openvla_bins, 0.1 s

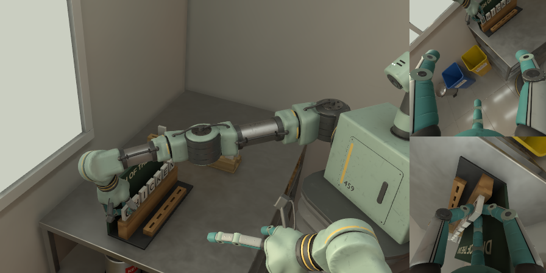R -242 217 1260, 14 60 79, -89 -27 37, 13, tips 0 -17 147, 11 7 146, -12 8 145. L 77 231 812, -62 24 75, 62 -44 66, 142, tips 0 82 147, 71 -41 147, -71 -41 147. Base. Camera 991, 6 -84 -54

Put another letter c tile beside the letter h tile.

129 128 127 128 128 128 18 128 125 129 129 130 128 128 130 128 128 128 128 128 128 128 255 128 128 128 128 128 128 128 128 128 128 128 128
